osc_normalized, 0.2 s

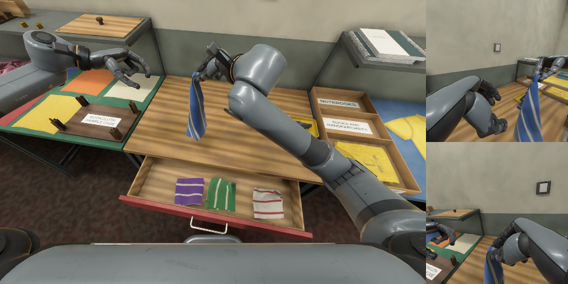R 553 37 1130, 24 68 -69, 97 -16 18, 0, tips 16 40 124, 24 54 126, 6 51 125, -14 43 56. L 589 231 1096, -20 -66 -73, -85 49 -21, 39, tips 16 -19 123, 26 -75 124, 6 -74 124, -13 -40 67. Base. Head 0 55. Camera 122 0 1406, 57 0 -82, 0 -100 0

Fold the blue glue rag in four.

[0.000, 0.000, 0.000, 0.000, 0.000, 0.000, 0.99, 0.000, 0.000, 0.000, 0.000, 0.000, 0.000, 0.000, 0.000, 0.000, 0.000, 0.000, 0.000, 0.000, 0.000, 0.000, 0.000, 0.000, 0.000, 0.18, 0.000, 0.000, 0.000, 0.000, 0.000, 0.000, 0.000, 0.000, 0.000, 0.000, 0.000, 0.000, 0.000, 0.000, 0.000, 0.000, 0.000]
